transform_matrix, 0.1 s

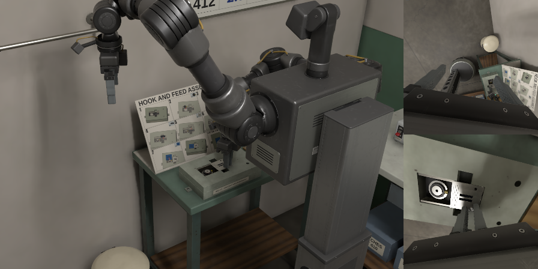R 423 0 65, 0 0 -100, 41 -91 0, 14. L 344 495 547, 0 0 -100, 86 -51 0, 110. Base. Camera -824 1043 1169, 69 -51 -52, -58 -81 2
right matrix: 0.914 0.406 -0.001 0.423 0.406 -0.914 0.004 0.000 0.000 -0.004 -1.000 0.065; gripper: 0.014
left matrix: 0.506 0.862 -0.004 0.344 0.862 -0.506 0.000 0.495 -0.002 -0.003 -1.000 0.547; gripper: 0.110
base: 0.000 0.000 0.000

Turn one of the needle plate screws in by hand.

right matrix: 0.815 0.580 -0.002 0.422 0.580 -0.815 0.003 -0.001 0.000 -0.004 -1.000 0.065
left matrix: 0.506 0.862 -0.004 0.344 0.862 -0.506 0.000 0.495 -0.002 -0.003 -1.000 0.548
